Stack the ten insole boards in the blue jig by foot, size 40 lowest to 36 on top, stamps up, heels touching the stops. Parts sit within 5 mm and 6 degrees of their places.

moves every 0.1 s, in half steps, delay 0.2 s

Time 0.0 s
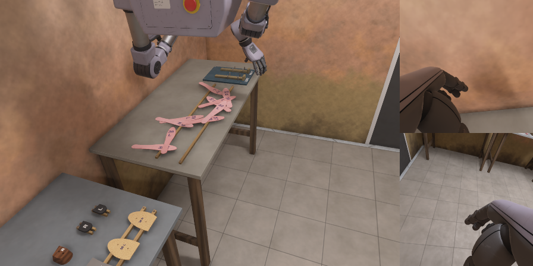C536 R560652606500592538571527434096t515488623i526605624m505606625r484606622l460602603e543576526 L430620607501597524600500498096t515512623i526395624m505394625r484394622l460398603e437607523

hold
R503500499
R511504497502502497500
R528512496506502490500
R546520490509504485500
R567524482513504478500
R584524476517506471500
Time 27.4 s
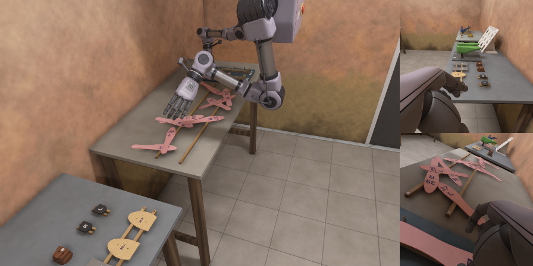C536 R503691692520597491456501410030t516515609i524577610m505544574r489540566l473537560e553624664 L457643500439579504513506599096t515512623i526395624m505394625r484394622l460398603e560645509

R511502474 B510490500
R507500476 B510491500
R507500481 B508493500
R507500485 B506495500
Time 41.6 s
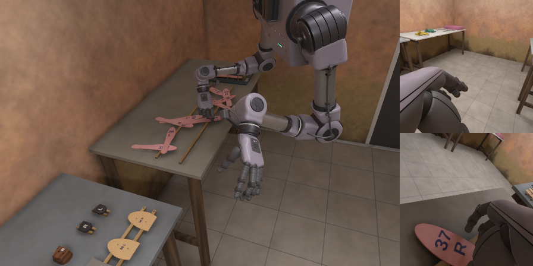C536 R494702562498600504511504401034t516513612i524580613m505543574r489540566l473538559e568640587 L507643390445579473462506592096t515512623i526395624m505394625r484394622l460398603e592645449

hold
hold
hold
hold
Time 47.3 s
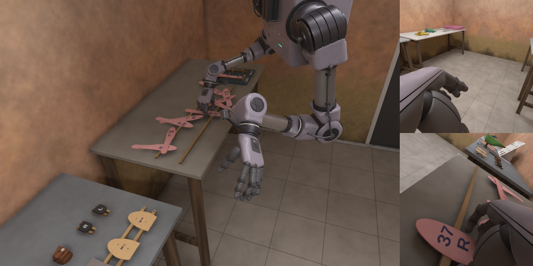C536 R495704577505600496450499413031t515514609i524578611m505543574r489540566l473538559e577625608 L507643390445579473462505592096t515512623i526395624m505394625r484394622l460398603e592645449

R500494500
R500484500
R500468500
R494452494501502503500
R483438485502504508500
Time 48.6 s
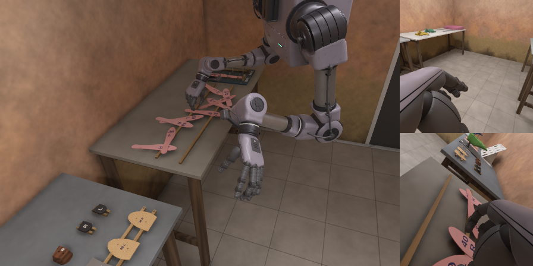C536 R478685562489599501440495420031t515514609i524578611m505543574r489540566l473538559e577634596 L507643390445579473462506592096t515512623i526395624m505394625r484394622l460398603e592645449

R453530462493508473500
R465522472495506481500
R481514484498502487500
R492506493
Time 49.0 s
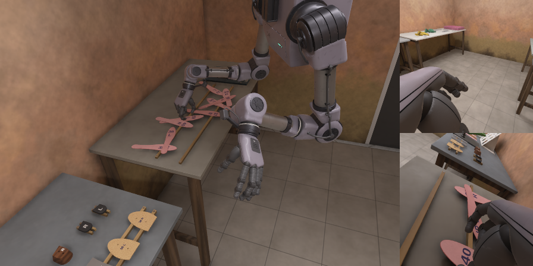C536 R467691553509599496435503424031t515514609i524578611m505543574r489540566l473538559e558644576 L507643390445579472462506592096t515512623i526395624m505394625r484394622l460398603e592645449

hold
hold
hold
hold
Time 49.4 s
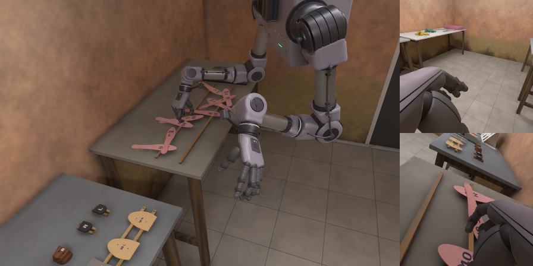C536 R466693551514599496435506424031t515514609i524578611m505543574r489540566l473538559e553644573 L507643390445579473462505592096t515512623i526395624m505394625r484394622l460398603e592645449

hold
R501500503
hold
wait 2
R500510500
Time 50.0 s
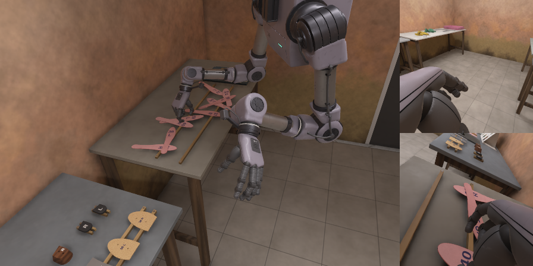C536 R466692552513599496435506424031t515514609i524578611m505543574r489540566l473538559e553644573 L507643390445579473462505592096t515512623i526395624m505394625r484394622l460398603e592645449

R501520498500502500500
R499534497
R499542497
R498540499
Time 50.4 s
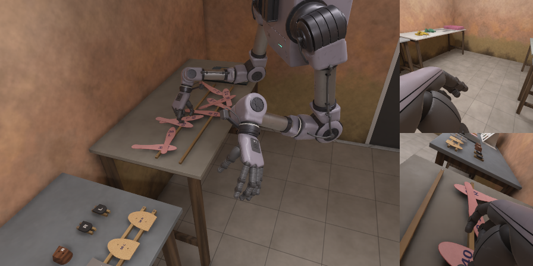C536 R466695551513599496435506424031t515514609i524578611m505543574r489540566l473538559e553645572 L507643390445579473462505592096t515512623i526395624m505394625r484394622l460398603e592645449

R500532500
R500522500
R500512500
hold
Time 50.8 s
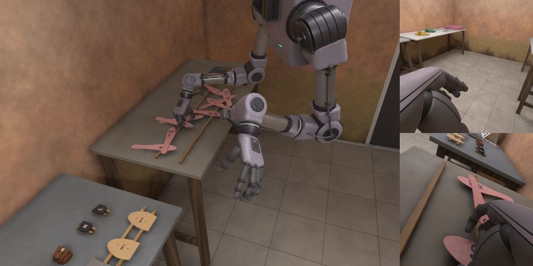C536 R466702551514599496435506424031t515514609i524578611m505543574r489540566l473538559e553645570 L507643390445579473462505592096t515512623i526395624m505394625r484394622l460398603e592645449

hold
hold
Rt500504499i500496499
Rt500505499i499495499
hold
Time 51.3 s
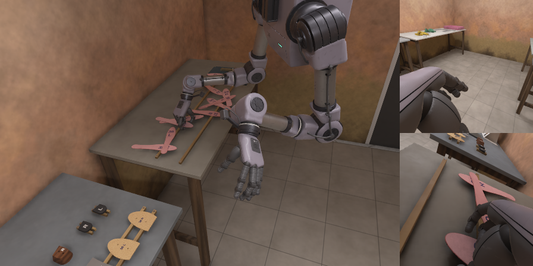C536 R466704551513599496435506424030t515515609i524578610m505543574r489540566l473538559e553645570 L507643390445579473462505592096t515512623i526395624m505394625r484394622l460398603e592645449

Rt500504500i499495500
Rt500505500i499495500
Ri499495500
Rt500499500i500499500
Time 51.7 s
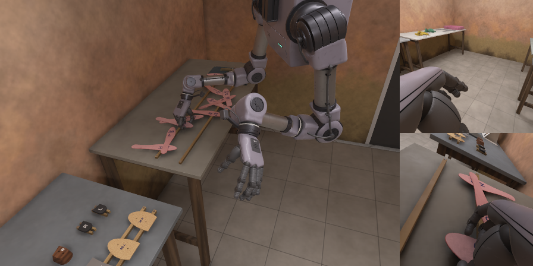C536 R466704551513599496435506424022t515521609i523571610m505543574r489540566l473538559e553645570 L507643390445579473462505592096t515512623i526395624m505394625r484394622l460398603e592645449

Rt501502499i500497499m500500499r500500499l500500499
Rt501503499i500496498m500500497r500500497l500500498
Rl500500497
R500496500t500504499i500496499m500500497r500500497
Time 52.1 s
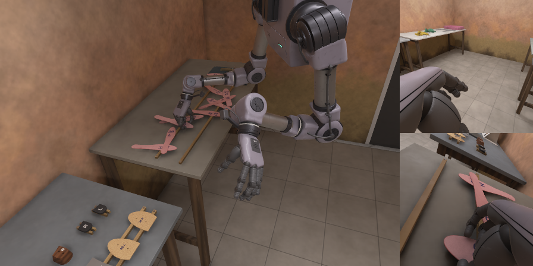C536 R466704551513599496435506424019t516522608i523569609m505543573r489540565l473538558e553645570 L507643390445579473462505592096t515512623i526395624m505394625r484394622l460398603e592645449

R500492500m500500497r500501498l500501498
R500478500t500505499i500495499m500500497r500501498
R500458500r500501498l500501499
R498442503497504501500
